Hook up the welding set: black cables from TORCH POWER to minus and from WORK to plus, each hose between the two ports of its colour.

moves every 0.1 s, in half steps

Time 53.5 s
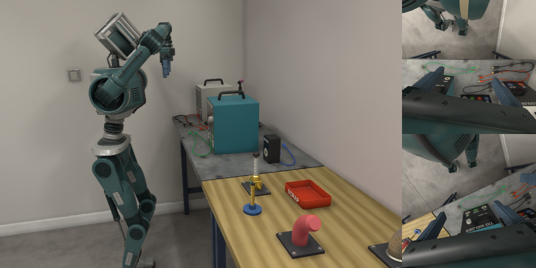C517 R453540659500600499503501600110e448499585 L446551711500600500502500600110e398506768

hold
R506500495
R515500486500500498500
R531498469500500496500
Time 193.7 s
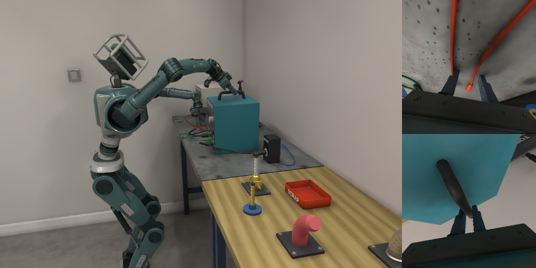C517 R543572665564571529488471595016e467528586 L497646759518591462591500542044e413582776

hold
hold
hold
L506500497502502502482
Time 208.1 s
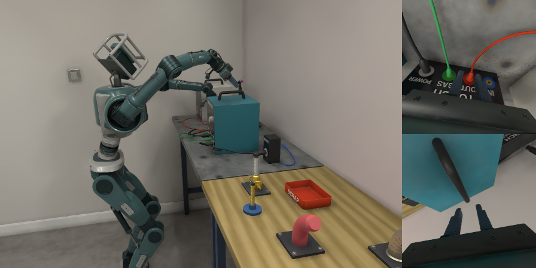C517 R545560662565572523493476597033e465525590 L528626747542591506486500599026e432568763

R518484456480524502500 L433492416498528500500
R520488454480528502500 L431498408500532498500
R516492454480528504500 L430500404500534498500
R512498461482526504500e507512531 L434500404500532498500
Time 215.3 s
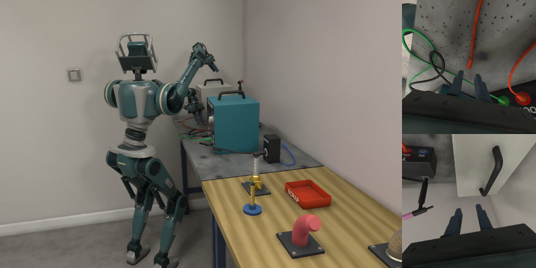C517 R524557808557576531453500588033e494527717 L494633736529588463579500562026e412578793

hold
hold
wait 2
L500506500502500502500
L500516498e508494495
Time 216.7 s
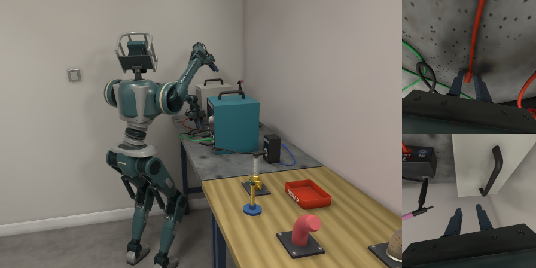C517 R524557808557576531453500588033e494526717 L495645734527590466579500561026e415582789

L500500500500500500474
hold
hold
hold
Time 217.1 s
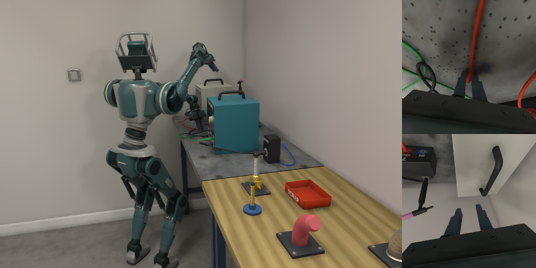C517 R524557808557576531453500588033e494526717 L495645734527590466579500561013e415582789

hold
hold
R503502508504504502523 L498488500
R504506518508508503500 L496472502
R505514532515512505500 L495448511
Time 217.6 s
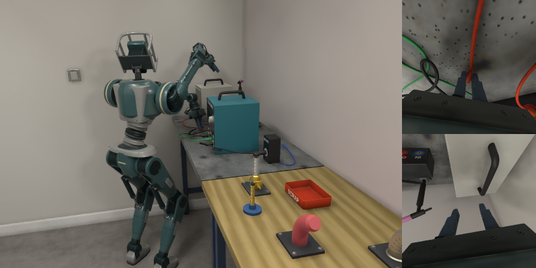C517 R525558811557576532456495590051e493527718 L495641735527590466579500561013e415581790

R508518543519518506500 L492432517498496500500
R511520551523522508500 L488434537500488500500
R509520553525522508500 L481450556500482500500
R511518547523520506500 L478474577500474500500e449476537
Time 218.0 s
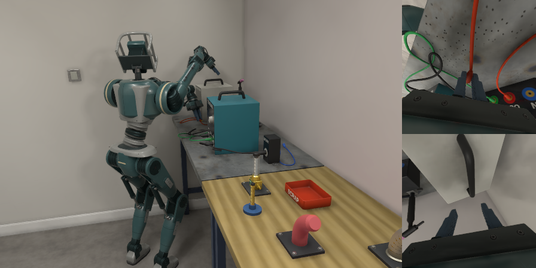C517 R527562821558573535471478593056e490535727 L492628744530590469572500569013e409574795

R510518539518516502500 L475492591500468502500e443480538
R507530527514512501500 L474500597500464502500e441490536
R504544518510508501500 L474502597500464500500e443492532
R503550508 L475504595500464500500
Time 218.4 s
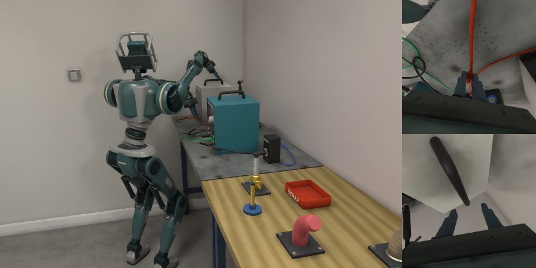C517 R528570827560571537479469593056e488540732 L486629765537590478551500586013e396571803

R502546502 L476504597500464502500
R500534500 L474504597502464502500
R500522500 L474502597502464500500
R500510500 L474502597500464500500e453494515
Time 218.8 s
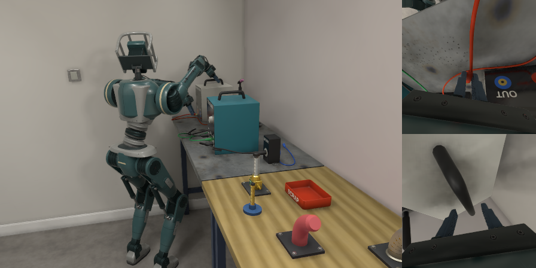C517 R528576827560571537479469593056e490542731 L481629786541591489526500596013e386571807

R500504500 L472502599500464502500e459490510
L472502599500464502500
L473502595500464500500
L473500593502466500500
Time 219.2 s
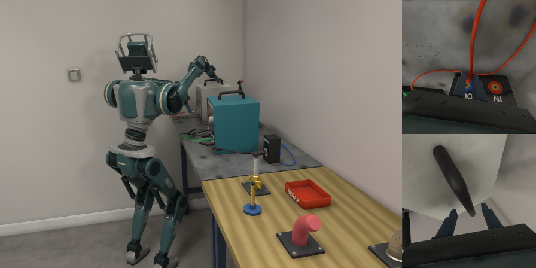C517 R528576827560571537479469593056e490543731 L475630808542591500500501600013e377570809

L475504587502468500500
L483506576500472500500
L494508563500478502500e504500500
L513514545500486502500e522500496
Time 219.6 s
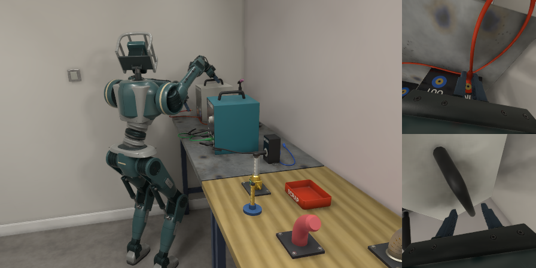C517 R528576827560571537479469593056e490542731 L472631823540591508481500598013e375571810

L529518527502492500500
L528518515
L519508506
L510504501
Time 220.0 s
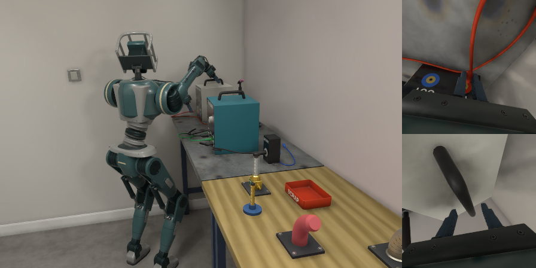C517 R528577827560571537479469593056e491542731 L477635826540591509479500598013e381572809

hold
L500500500
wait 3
R499500506 L508502499
R497498510500500500460 L516504498
